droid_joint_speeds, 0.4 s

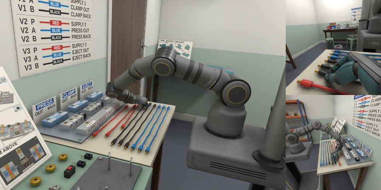R joints -13 65 -31 73 -18 87 -166, 437 -204 10, -4 -77 -64, -100 2 4, 0, tips 15 31 105, 14 46 106, 5 37 61. Torso joints 483. Base. Camera 173 791 402, 25 -92 -31, -96 -29 7

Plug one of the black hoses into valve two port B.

[-0.09, -0.50, -0.05, 0.35, 0.04, 0.06, 0.03, 1.00, 0.001, 0.002, 0.000, 0.000, 0.000, 0.000, 0.000, 0.000, -0.006, 0.001, 0.000, 0.000, 0.000]
